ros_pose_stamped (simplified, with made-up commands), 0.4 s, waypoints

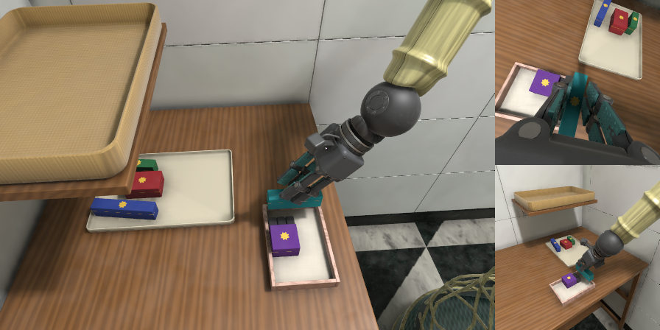R 720 -64 107, 57 15 -81, 25 -97 0, 26. Camera 728 337 615, 14 -65 -75, -98 -19 -1
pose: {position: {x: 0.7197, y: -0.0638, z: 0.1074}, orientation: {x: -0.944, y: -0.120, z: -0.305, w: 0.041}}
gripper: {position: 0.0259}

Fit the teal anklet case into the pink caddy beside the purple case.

pose: {position: {x: 0.7196, y: -0.0644, z: 0.1047}, orientation: {x: -0.944, y: -0.120, z: -0.305, w: 0.041}}
gripper: {position: 0.0182}
